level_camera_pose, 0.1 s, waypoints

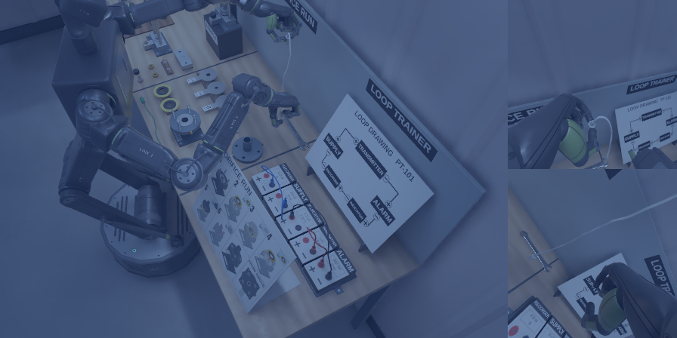R 101 1006 875, 24 94 -23, 80 -6 60, 16, tips 17 25 106, 17 69 108, 6 44 74, -10 40 66, -22 40 59. L 102 810 1021, 35 82 -46, -89 13 -44, 2, tips 16 -34 106, 19 -59 107, 7 -45 62, -11 -43 55, -22 -42 51. Base. Camera 1294, 0 82 57, 100 1 0
R525751469524594477580494560016t500500500i500500500m500500500r500500500l500500500 L525703505535582454411513456002t500500500i500500500m500500500r500500500l500500500 B500500500

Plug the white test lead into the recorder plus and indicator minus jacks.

R525751469524595478580494560017m500500499 L526703505535582454411513456000t501495497i501506497r501501500l501500500 B500501500
